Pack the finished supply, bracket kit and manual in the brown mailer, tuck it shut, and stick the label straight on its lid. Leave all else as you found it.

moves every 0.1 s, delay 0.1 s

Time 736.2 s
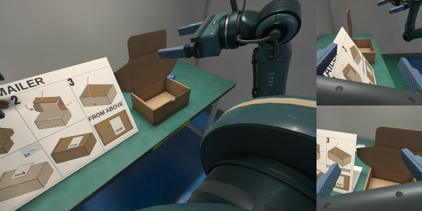C540 R507529349421529553549478584110e583581321 L420540310582506557555520419110e399586226 E458540

hold
E509500
E531499
E563497
E596495
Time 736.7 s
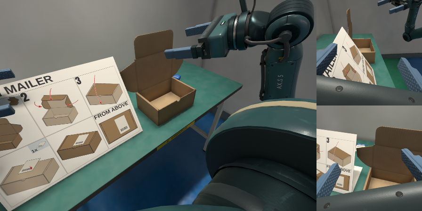C540 R520529347427529561557478579110e592581312 L429540318587506548546520414110e399586237 E464540

E623494
E640494
E644494
E634494
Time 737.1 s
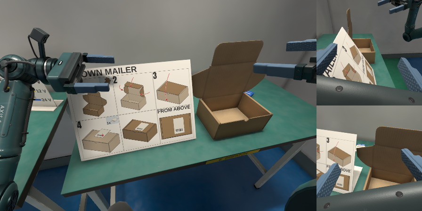C538 R579530319470529591590478537110e622581251 L486541341600506495494520402110e418587288 E496538

E612495
E580496
hold
hold
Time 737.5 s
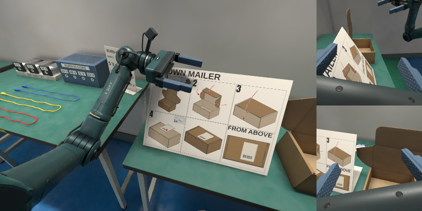C537 R607530282507529595597478500110e621582203 L529541338591506458458520412110e446587314 E518537

hold
hold
hold
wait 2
L494498500499498501495
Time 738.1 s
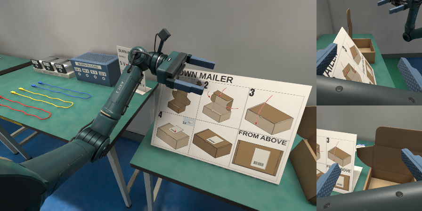C537 R609530277511529595597478496110e620582198 L534541337589506454454520414110e450587316 E520537

L486495499497495501500
L473491498494490502500
L463490496492487503500
L454489495492486504500
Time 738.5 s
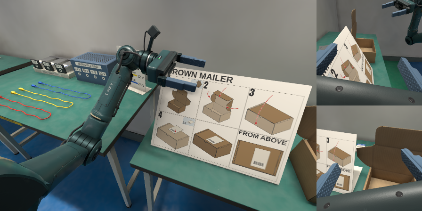C537 R609530277510529595597478496110e620582198 L523538336594506466466512407110e439590314 E520537

L450490493491485504500
L447491492490485504500e454504481
L447492492490486504500
L447494493491486504500
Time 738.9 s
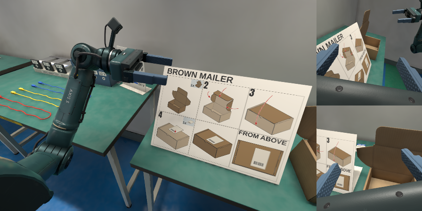C537 R609530277510529595597478496110e620582198 L504535333598508485485499401105e424591309 E520537

L446495493491486505500
L445495495491487506500
L445495497490488507500e467490479
L445496501490488508500e472488483
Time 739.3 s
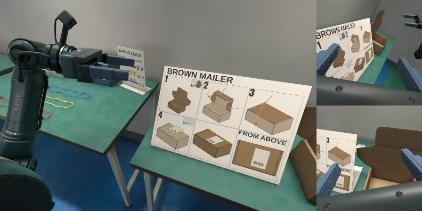C537 R609530277510529595597478496110e620582198 L478532330598517506508483402105e402588296 E520537

L445496505490488509500
L447496509489489511500
L451496514489490513500
L455496519490491514500
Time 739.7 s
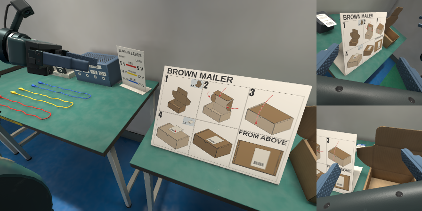C537 R609530277510529595597478496110e620582198 L458531333594531517526472407105e393582292 E520537

L459495524491493515500
L464494528492495516500
L470494530493495517500
L477495526494496514500
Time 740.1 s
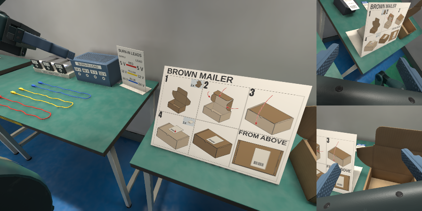C537 R609530277511529595597478496110e620582198 L442528343582553520541468414105e383562290 E520537

L484497520496497510500
L487498518497498508500e492427471
L488497518498498508500e504432483
L488495524497498510500e518431497
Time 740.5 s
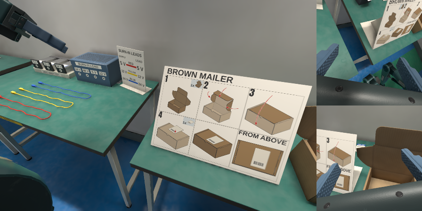C537 R609530277511529595597478496110e620582198 L435527353571568519549471418105e377524279 E520537

L486493532497498514500e531431509
L487491536497499516500
L490493533497499515500
L493495524498499511500
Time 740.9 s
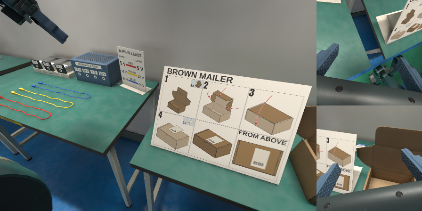C537 R609530277511529595597478496110e620582198 L429524367555582516556478421105e391500287 E520537

L496497513499500506500
L498499505
L498500502
L499500501500499500500
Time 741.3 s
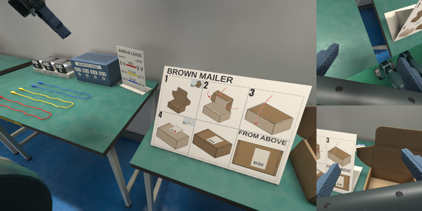C537 R609530277511529595597478496110e620582198 L428523370550585515557480421105e396498290 E520537

hold
hold
B500500498
B502498492
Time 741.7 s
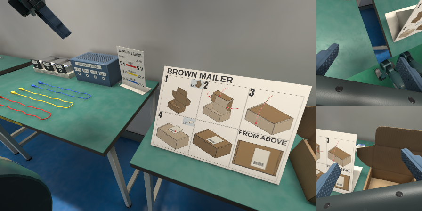C537 R609530277511529595597478496110e620582198 L428523370550585515558480421105e396498291 E520537

B504495483
B506493474
B508491465
B510489456
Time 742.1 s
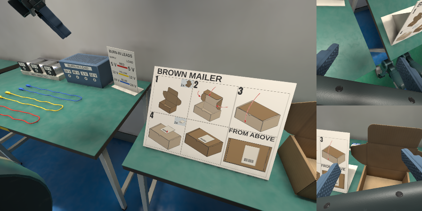C537 R609530277511529595597478496110e620582199 L428523370550585515558480421105e395498289 E520537

B512487448
B514485442
B515483436
B515481430
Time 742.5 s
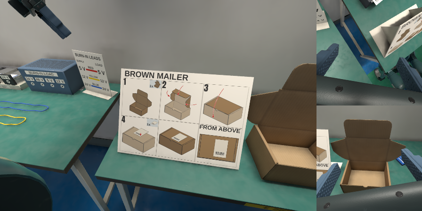C537 R609530277511529595597478496110e620582200 L428523370550585515558480421105e394498288 E520537

B516480425
B517479422
B518479419
B518478418
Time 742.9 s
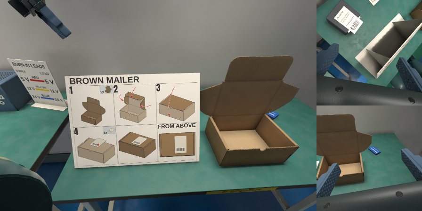C537 R609530277510529595597478496110e620582198 L428523370550585515558480421105e396498290 E520537

B518478417
B518478417
B518479418
B518479422
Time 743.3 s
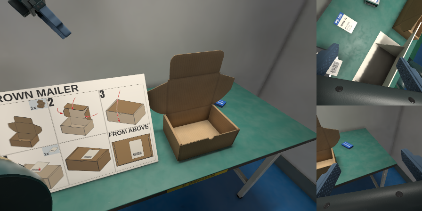C537 R609530277510529595597478496110e619582201 L428523370550585515558480421105e393498287 E520537

B517480425
B515481429
B514483435
B513485441
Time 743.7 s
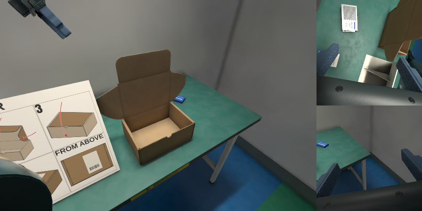C537 R609530277510529595597478496110e620582198 L428523370550585515558480421105e396498291 E520537

B512487448
B510488455
B509490464
B507493472
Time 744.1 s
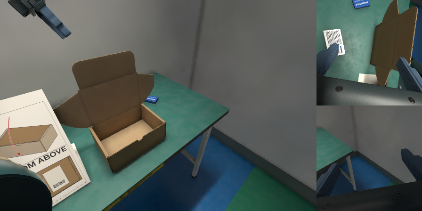C537 R609530277510529595597478496110e620582198 L428523370550585515558480421105e396498291 E520537

B504496481
B502498490
hold
hold
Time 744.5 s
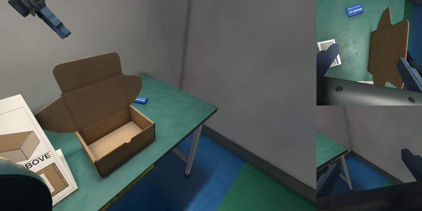C537 R609530277510529595597478496110e620582198 L428523370550585515558480421105e396498291 E520537

hold
hold
hold
L500506506499499498500
L500513513499498495500
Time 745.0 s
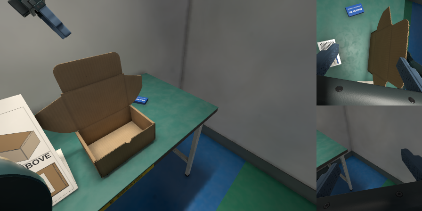C537 R609530277511529595597478496110e620582198 L428523370550585515558480421105e396498291 E520537

L501524522498496491500
L501532528497493489500
L500540531497491491500
L500545531498489494500
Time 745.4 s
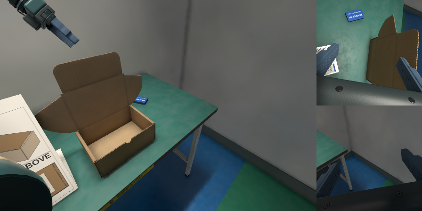C537 R609530277511529595597478496110e620582198 L429534381560579516561469427105e397505299 E520537

L499548528498487497500
L497550525498486501500
L493552520498485505500
L490553515499485508500
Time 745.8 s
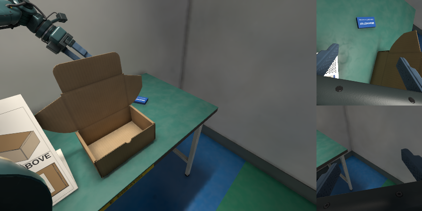C537 R609530277511529595597478496110e620582198 L428552391559577523570465439105e398510303 E520537

L485553507499487511500
L480551498500489514500
L475545488500491516500
L472539481501494516500
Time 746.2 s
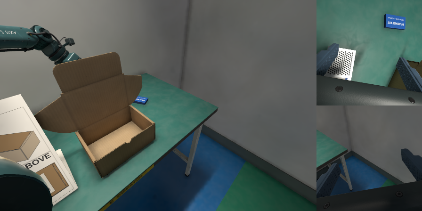C537 R609530277511529595597478496110e620582198 L421577394538587532587478456105e396512303 E520537

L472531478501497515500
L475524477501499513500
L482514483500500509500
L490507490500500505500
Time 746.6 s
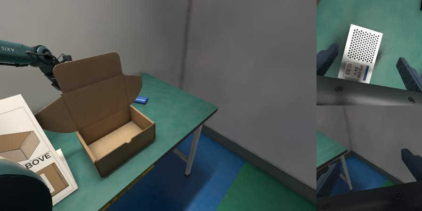C537 R609530277511529595597478496110e620582198 L411589386520592535591496460105e394509298 E520537

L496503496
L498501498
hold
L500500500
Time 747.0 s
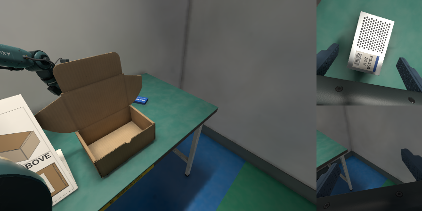C537 R609530277511529595597478496110e620582198 L408591383516592535591500460105e394507297 E520537

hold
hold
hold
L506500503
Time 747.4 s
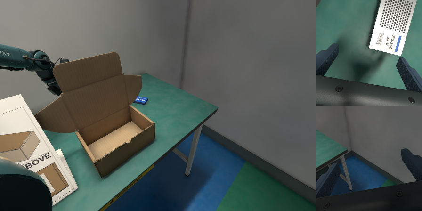C537 R609530277511529595597478496110e620582198 L408591383516592535591500460105e394508297 E520537

L512500507500499500500
L521500513501497500500
L528501517502495500500
L530505518502495500500
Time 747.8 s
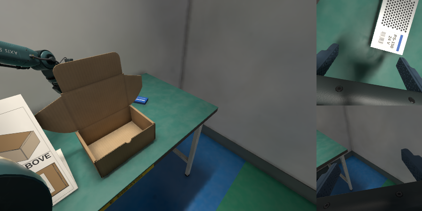C537 R609530277511529595597478496110e620582198 L413591386515592536592500461105e397507300 E520537

L527510517502496499500
L519518514
L512526511
L506528509
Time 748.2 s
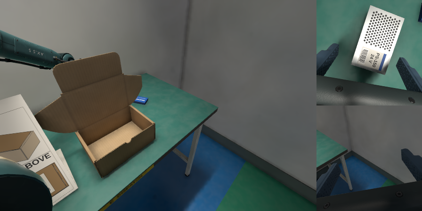C537 R609530277511529595597478496110e620582198 L424597394514591538594500467105e407509310 E520537

L503527507
L502522506
L501517505501500500460
L501511503501500500460
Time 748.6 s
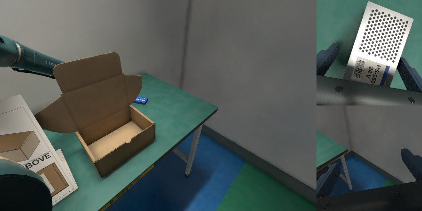C537 R609530277511529595597478496110e620582198 L426608397514591538594500467104e409516315 E520537

L501507501500500500460
L499505501500499500460
L499502501500500500460
L499501500500500500490
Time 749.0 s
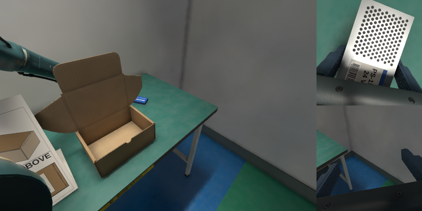C537 R609530277511529595597478496110e620582198 L426610398514591539594500467082e409517316 E520537

L499499500500499501490
L498493498500499501490
L498484497499500500500
L501471496498502498500
